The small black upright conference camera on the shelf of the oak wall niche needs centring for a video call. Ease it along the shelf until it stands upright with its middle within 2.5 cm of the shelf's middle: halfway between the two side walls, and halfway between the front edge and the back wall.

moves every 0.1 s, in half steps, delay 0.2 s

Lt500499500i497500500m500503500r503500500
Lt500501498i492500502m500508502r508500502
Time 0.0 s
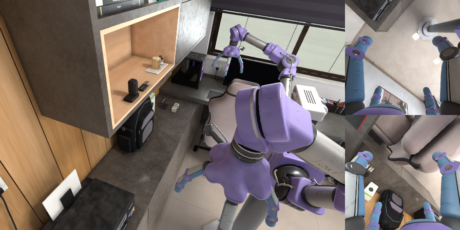C536 R622647610500600500466500406195t500390679i609500679m500609679r391500679 L541608313500600500533500594196t500610679i610500679m500390679r390500679

Li484500505m500516505r516500505
Lt500499499i484500504m500516504r516500504
Lt500496501i483500504m500517504r517500504
Lt500494501i483500503m500517503r517500503
Lt500494501i483500502m500517502r517500502
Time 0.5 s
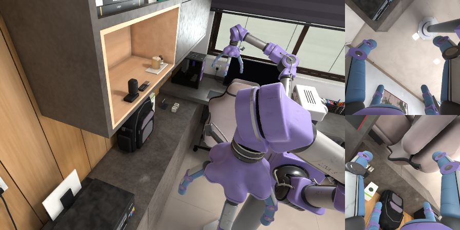C536 R622647610500600500466500406195t500390679i609500679m500609679r391500679 L541608313500600500533500594187t500610677i596500683m500404683r404500683

Lt500493500i483500501m500517501r517500501
Lt500491500i487500500m500517500r513500500
Lt500493500i490500499m500517499r510500499
Li492500499m500516499r508500499
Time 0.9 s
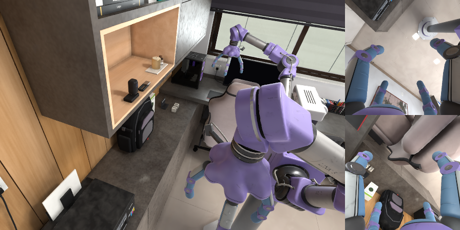C536 R622647610500600500466500406195t500390679i609500679m500609679r391500679 L541608313500600500534500594155t500601678i574500685m500426685r426500685

Li493500498m500516498r507500498
Lt500501500i494500498m500516497r506500498
Li495500498m500516497r505500498
L493502503505500502500t500502501i495500498m500516496r505500498
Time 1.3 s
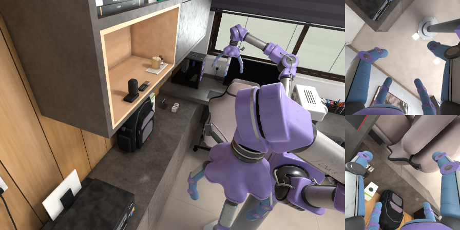C536 R622647610500600500466500406195t500390679i609500679m500609679r391500679 L541608313500600500534500594130t500595678i563500684m500446684r437500684

L484504508512502504500i495500498m500515496r505500498
L470508516524504506500i495500498m500515495r505500498
L458512525533504508500i495500498m500515494r505500498
L445514534541504512500i496500498m500514494r504500498
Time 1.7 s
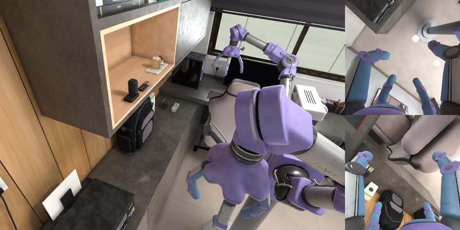C536 R622647610500600500466500406195t500390679i609500679m500609679r391500679 L539609314498600506535495594113t500597679i557500681m500465679r443500681

L437514542546504514500m500514493
L431512548550504517500m500514492
L430514551550504517500m500513492
L429512554550502517500m500513491
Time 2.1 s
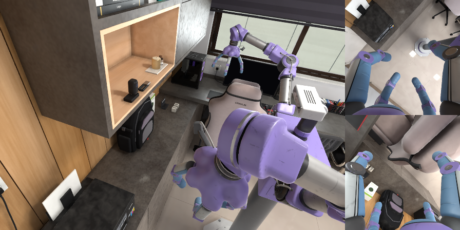C536 R622647610500600500466500406195t500390679i609500679m500609679r391500679 L526611323491593536539470587096t500597679i553500679m500482672r447500679

L428512556551500516500m500512491
L429510560552500518500m500512490
L432510561552500518500m500511490
L432510563551498516500m500511490
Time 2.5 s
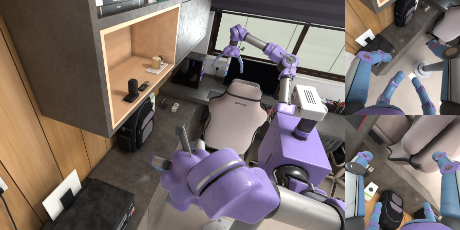C536 R622647610500600500466500406195t500390679i609500679m500609679r391500679 L513613334483576563544449574082t500597679i552500679m500496662r448500679

L434510567553496514500m500510489
L436512568553494514500m500509489
L442512566553492516500m500509489
L449514563551490516500m500508488
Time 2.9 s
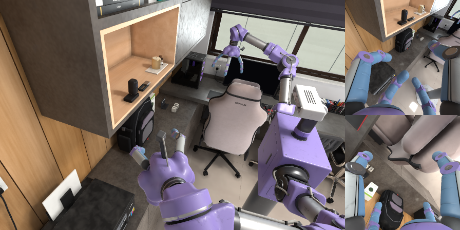C536 R622647610500600500466500406195t500390679i609500679m500609679r391500679 L496614351476542588551429548068t500597679i552500679m500511648r448500679

L455514561551488515500m500508488
L465514559550486513500m500507488
L477516556550484513500m500506488
L488516552549482511500m500506488
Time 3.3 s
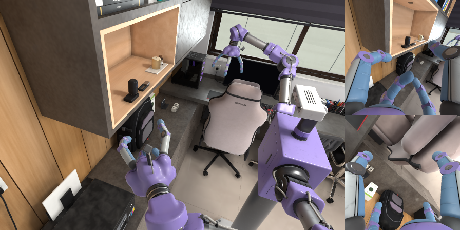C536 R622647610500600500466500406195t500390679i609500679m500609679r391500679 L485615364467505594556420524058t500597679i552500679m500520634r448500679

L496516549546480508500m500504490
L500516549540478504500m500502492
L504516548533480498500m500500494
L504516543528482495500m500499495
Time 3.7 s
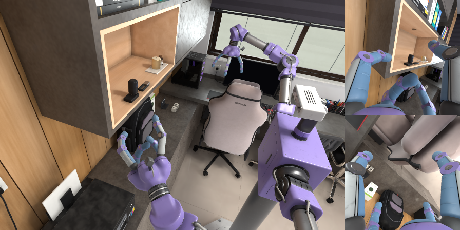C536 R622647610500600500466500406195t500390679i609500679m500609679r391500679 L482617374455472585559419504051t500597679i552500679m500527621r448500679

L503514542526484494500m500499495
L503512540521486494500
L502506538520486492500
L499502537520486490500
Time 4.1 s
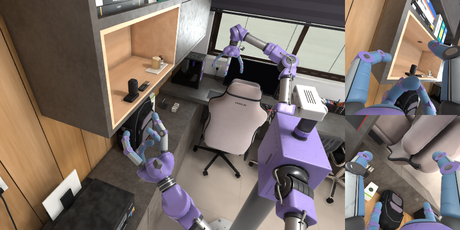C536 R622647610500600500466500406195t500390679i609500679m500609679r391500679 L482620383444458571556417495052t500597679i552500679m500526614r448500679

L498500539515488490500
L499498541513490489500
L499496541512490487500
L497496542510490487500
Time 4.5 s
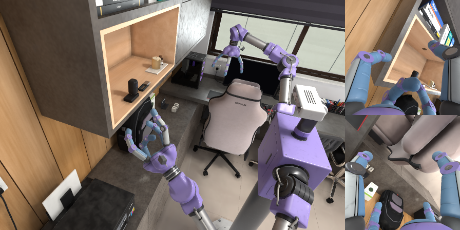C536 R622647610500600500466500406195t500390679i609500679m500609679r391500679 L482620390434454560550414489052t500597679i552500679m500526613r448500679

L497496546508492486500
L496494551507494484500
L498494555504494483500
L498494561499494481500
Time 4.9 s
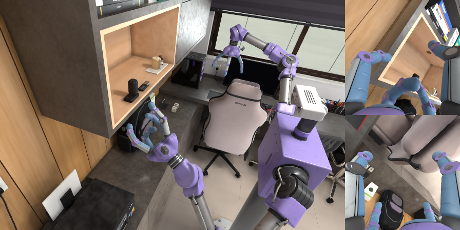C536 R622647610500600500466500406195t500390679i609500679m500609679r391500679 L481620400426457552542410486052t500597679i552500679m500526613r448500679

L499494563497496482500
L498492567496498480500
L498492572494498479500
L498490578491500478500
